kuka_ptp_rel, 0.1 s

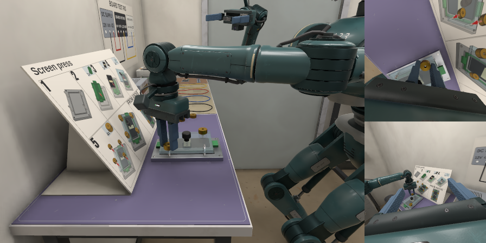R joints 58 34 -17 136 -126 75 22, 438 -96 343, 76 65 -7, 65 -75 13, 110. L joints 93 29 -90 54 -88 93 76, 607 253 49, -1 -1 -100, 77 -63 -1, 25. Torso joints 274. Base. Camera 543 748 304, 5 -93 -37, -100 -4 -4

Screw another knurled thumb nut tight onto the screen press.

L: PTP_REL {A1 -0.05, A2 0.06, A3 0.12, A4 0.21, A5 -0.23, A6 0.04, A7 -12.53}
L: GRIP(19.6)
